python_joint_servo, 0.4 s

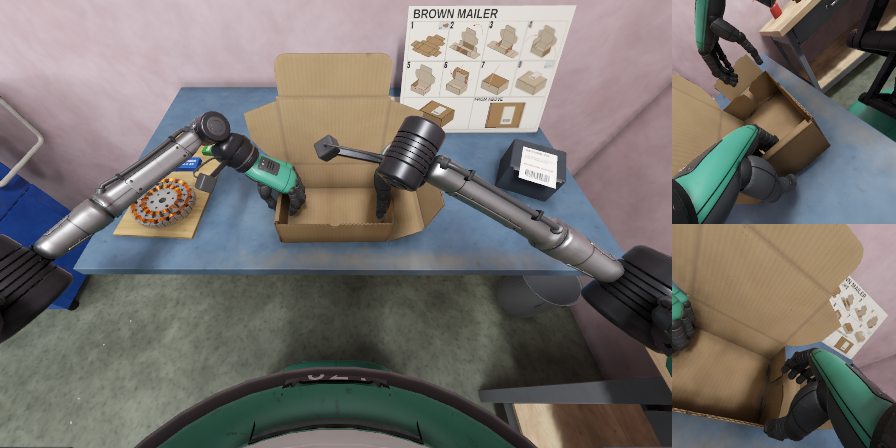R joints 44 35 -55 125 19 -104 73, 438 -92 938, 0 0 -100, 97 -23 0, 68, tips 15 5 125, 21 90 125, 4 87 125, -13 86 122, -28 88 109. L joints 47 38 -50 85 87 -75 -65, 475 118 847, -1 1 -100, 8 100 1, 15, tips 15 -32 125, 21 -62 125, 4 -62 125, -13 -62 121, -27 -64 109. Torso joints 292. Base. Head 0 52. Camera 107 0 1335, 55 0 -83, 0 -100 0
right.servo_j([0.775, 0.610, -0.967, 2.178, 0.324, -1.807, 1.266])
right.gripper.move(0.068)
right.move_thumb(0.015, 0.005, 0.125)
right.move_index(0.021, 0.090, 0.125)
right.move_middle(0.004, 0.087, 0.125)
right.move_ring(-0.013, 0.086, 0.122)
right.move_little(-0.028, 0.088, 0.109)
left.servo_j([0.825, 0.658, -0.876, 1.483, 1.519, -1.316, -1.126])
left.gripper.move(0.015)
left.move_thumb(0.015, -0.032, 0.125)
left.move_index(0.021, -0.062, 0.125)
left.move_middle(0.004, -0.062, 0.125)
left.move_ring(-0.013, -0.062, 0.121)
left.move_little(-0.027, -0.064, 0.109)
torso.move(0.292)
base.move(0.000, 0.000, 0.000)
head.move(0.000, 0.906)

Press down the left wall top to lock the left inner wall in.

right.gripper.move(0.096)
right.move_thumb(0.015, -0.036, 0.107)
right.move_index(0.021, 0.129, 0.108)
right.move_middle(0.004, 0.130, 0.109)
right.move_ring(-0.013, 0.128, 0.107)
right.move_little(-0.030, 0.123, 0.086)
left.gripper.move(0.014)
